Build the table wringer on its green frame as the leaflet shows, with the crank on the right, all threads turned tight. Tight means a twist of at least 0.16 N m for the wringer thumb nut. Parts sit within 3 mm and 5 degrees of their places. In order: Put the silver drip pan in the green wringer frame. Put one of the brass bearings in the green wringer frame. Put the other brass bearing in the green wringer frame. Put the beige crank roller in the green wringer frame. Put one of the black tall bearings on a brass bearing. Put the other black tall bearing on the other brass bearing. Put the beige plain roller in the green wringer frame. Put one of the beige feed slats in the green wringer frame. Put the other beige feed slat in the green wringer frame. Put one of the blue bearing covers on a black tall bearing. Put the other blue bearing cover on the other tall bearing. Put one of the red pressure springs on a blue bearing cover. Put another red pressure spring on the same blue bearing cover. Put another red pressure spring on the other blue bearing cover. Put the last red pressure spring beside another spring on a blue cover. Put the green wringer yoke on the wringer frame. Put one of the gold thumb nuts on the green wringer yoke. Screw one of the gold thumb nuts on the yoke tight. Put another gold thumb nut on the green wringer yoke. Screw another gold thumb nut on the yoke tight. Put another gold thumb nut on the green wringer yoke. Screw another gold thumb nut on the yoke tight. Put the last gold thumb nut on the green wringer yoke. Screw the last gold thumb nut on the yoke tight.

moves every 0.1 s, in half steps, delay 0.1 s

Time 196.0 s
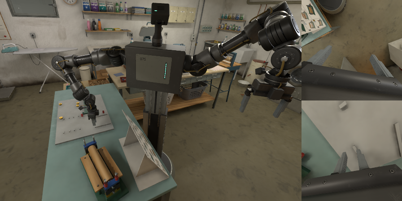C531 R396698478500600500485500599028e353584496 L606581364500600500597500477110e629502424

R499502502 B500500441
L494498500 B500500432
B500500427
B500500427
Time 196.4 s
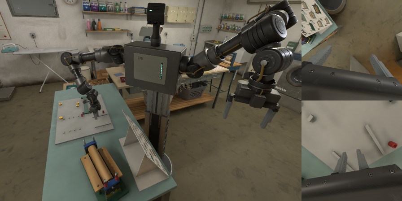C531 R394698498500600500502500600028e355584522 L581581350500600500592500460110e616502407

R501498502 L500500500 B500500429
B500500436
L502500499 B500500448
B500500462
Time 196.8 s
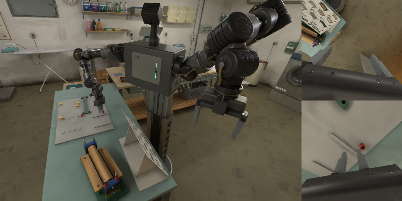C531 R396698519500600500520500598028e363584554 L554581340500600500583500445110e595502388

R501500498 B500500478
L506502500
R501498496
hold
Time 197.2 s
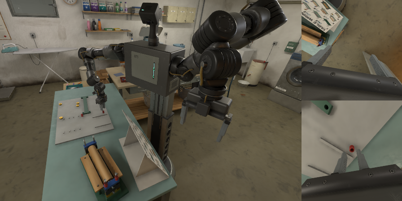C531 R398698528500600500527500596028e368584565 L542581338500600500579500438110e587502382

hold
hold
hold
R497510505
